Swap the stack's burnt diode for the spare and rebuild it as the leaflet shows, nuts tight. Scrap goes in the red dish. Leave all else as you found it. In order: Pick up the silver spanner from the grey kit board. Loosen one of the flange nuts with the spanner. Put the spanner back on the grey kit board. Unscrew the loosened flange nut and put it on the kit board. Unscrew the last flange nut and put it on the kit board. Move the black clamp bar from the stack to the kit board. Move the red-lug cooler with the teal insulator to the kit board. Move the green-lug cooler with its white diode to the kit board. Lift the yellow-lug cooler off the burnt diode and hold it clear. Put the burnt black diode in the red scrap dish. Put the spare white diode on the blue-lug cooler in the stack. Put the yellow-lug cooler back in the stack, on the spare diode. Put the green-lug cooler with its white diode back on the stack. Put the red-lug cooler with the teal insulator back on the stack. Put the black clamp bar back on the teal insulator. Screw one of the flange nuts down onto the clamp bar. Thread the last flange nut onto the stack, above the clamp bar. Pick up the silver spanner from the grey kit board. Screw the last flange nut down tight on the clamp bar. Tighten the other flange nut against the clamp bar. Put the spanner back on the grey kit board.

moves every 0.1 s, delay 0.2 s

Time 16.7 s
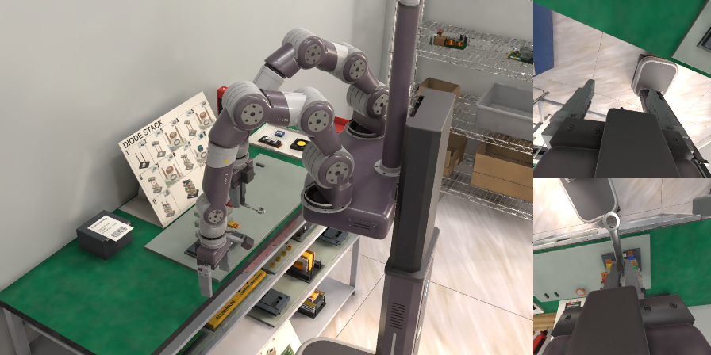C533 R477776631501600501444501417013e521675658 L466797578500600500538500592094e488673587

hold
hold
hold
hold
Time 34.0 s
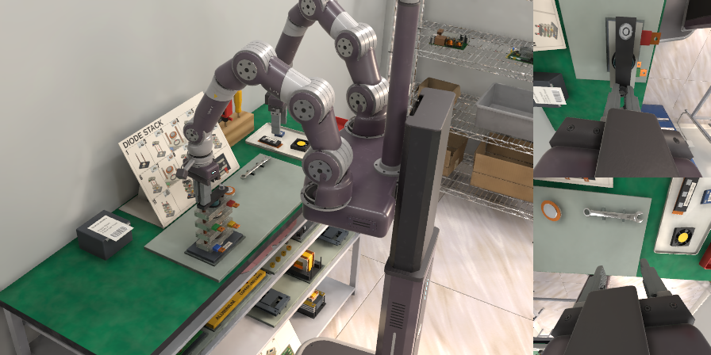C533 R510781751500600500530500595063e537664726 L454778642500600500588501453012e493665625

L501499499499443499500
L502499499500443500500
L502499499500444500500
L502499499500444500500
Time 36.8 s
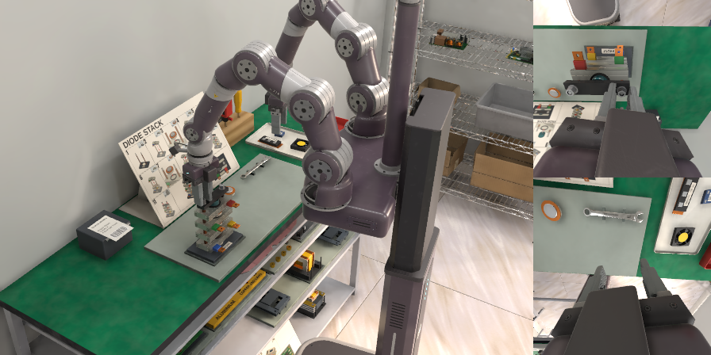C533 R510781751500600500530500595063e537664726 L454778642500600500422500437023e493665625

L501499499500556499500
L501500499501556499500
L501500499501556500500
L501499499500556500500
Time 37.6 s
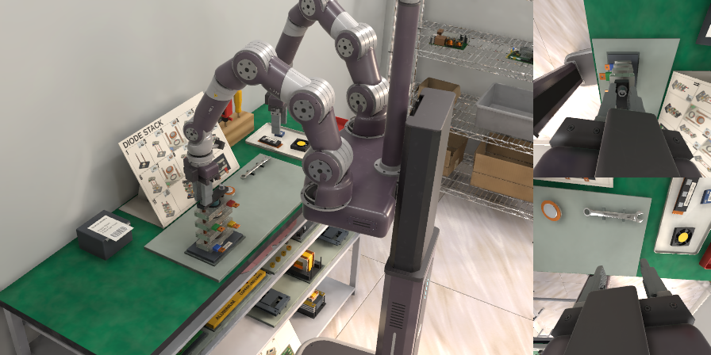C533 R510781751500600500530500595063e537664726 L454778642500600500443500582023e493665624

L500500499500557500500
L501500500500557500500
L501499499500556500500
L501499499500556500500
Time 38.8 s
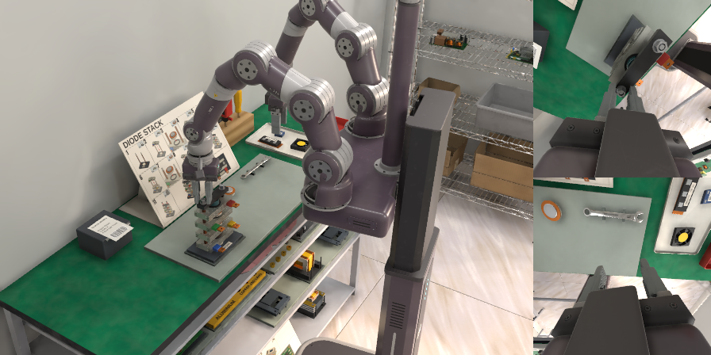C533 R510781751500600500530500595063e537664726 L454778642500600500595500468023e493665624

L500499499500553500500
L500499499501533500500
L501499499501512500500
hold
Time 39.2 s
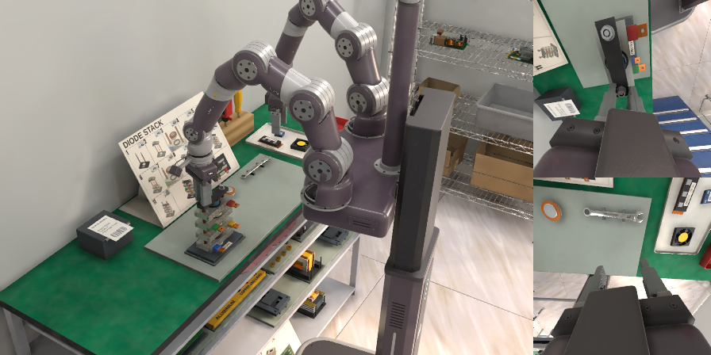C533 R510781751500600500530500595063e537664726 L454778642500600500545500411023e493665625

hold
L501499500500487500477
L501499500499473500500
L501500499499459500500
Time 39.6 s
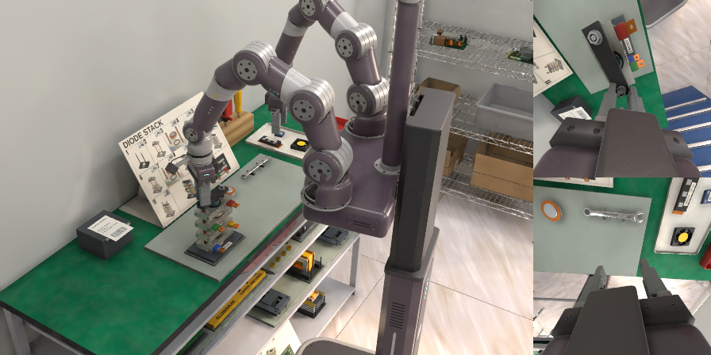C533 R510781751500600500530500595063e537664726 L454778641500600500543500410022e493665624

L501500499500449501500
L501499499500444500500
L501499499500444500500
L501499498500444500500
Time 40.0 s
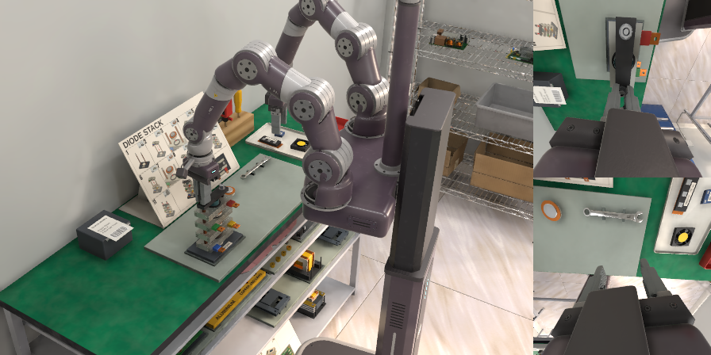C533 R510781751500600500530500595063e537664726 L454778642500600500588500453012e493665625

L501499498500444500500
L502499498499444500500
L502499498500444499500
L502499498500443500500
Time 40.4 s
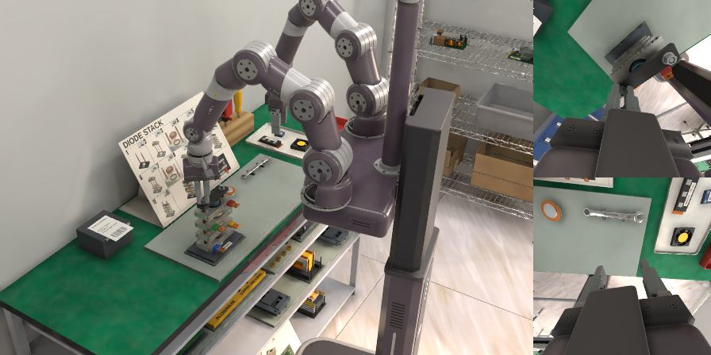C533 R510781751500600500530500595063e537664726 L454778642499600500594500534012e493665624

L502499499499443500500
L502499499500444499500
L502499499500444499500
L502499499500444500500
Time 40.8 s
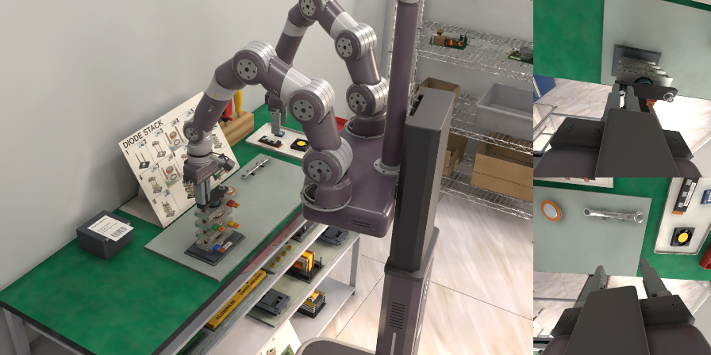C533 R510781751500600500530500595063e537664726 L454778642500600500537500593012e493665624

L502499499500444500500
L502499499500444499500
L502499499500444499500
L502499499499444500500
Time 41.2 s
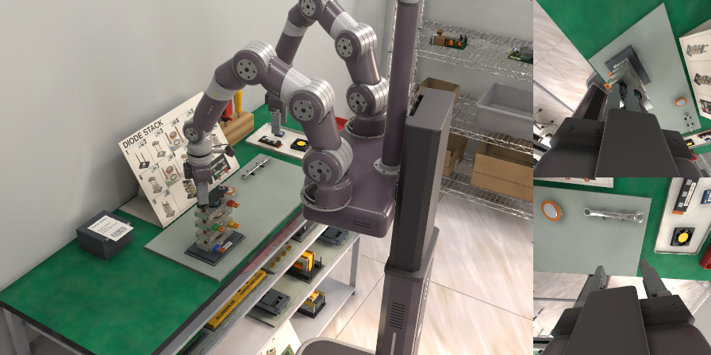C533 R510781751500600500530500595063e537664726 L454778642500600500457500590012e493665624

L502499500499444500500
L502499500500443500500
L502499500500443500500
L502499500500444500500
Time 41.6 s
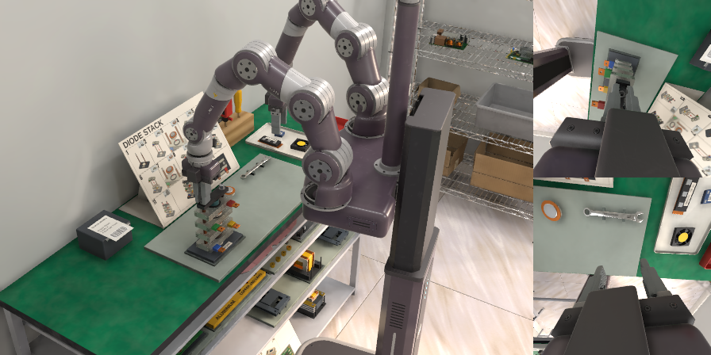C533 R510781751500600500530500595063e537664726 L454778641500600500404500529012e493665624

L502499500500444500500
L501499500500444500500
L501499500500448500500
L501499500500467500500
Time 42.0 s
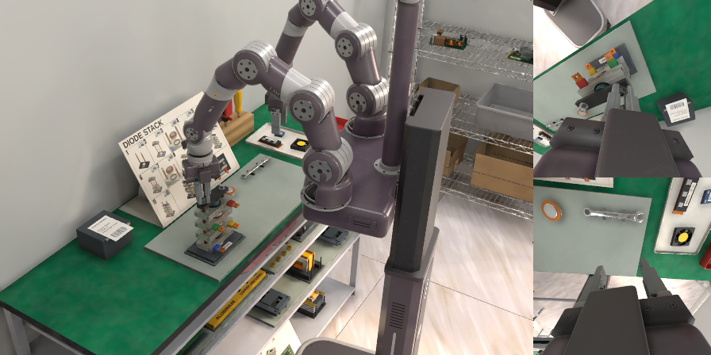C533 R510781751500600500530500595063e537664726 L454777641500600500415500448012e493665624

hold
L501499500500498500500
hold
hold
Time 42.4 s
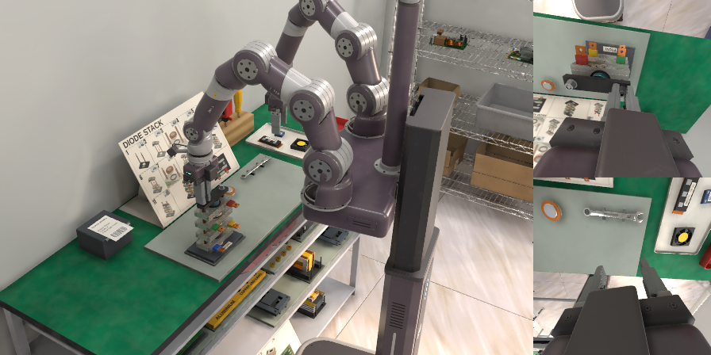C533 R510781751500600500530500595063e537664726 L454777641500600500442500419012e493665624

L501499500500513500511
L501499500500527500500
L501500499500541500500
L501500499500551500500
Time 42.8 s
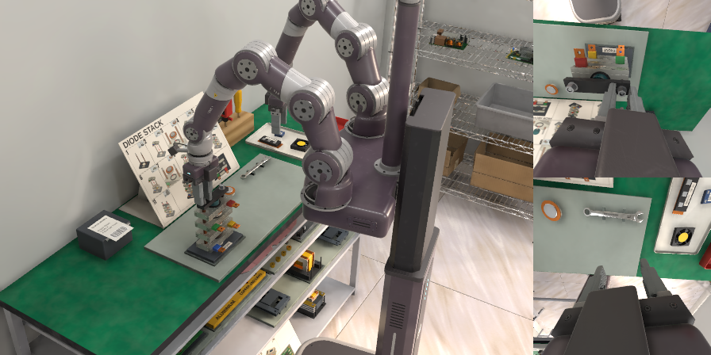C533 R510781751500600500530500595063e537664726 L454777642500600500427500431023e493665625

L501499499501555500500
L501499499501556499500
L501499499500556500500
L501499499500556500500
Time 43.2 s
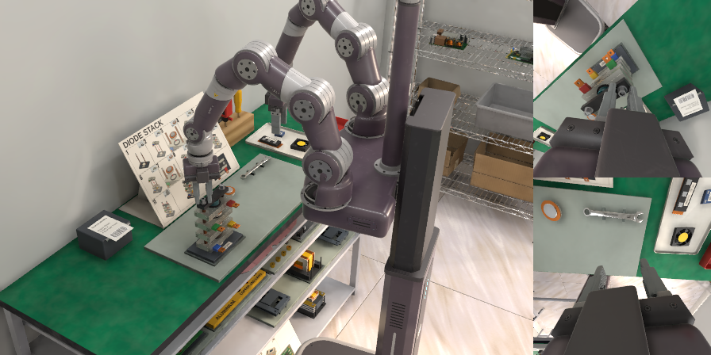C533 R510781751500600500530500595063e537664726 L454777642500600500400500503023e493665624

L501499499500556500500
L500500499500556500500
L501500499501556500500
L501499499501556499500
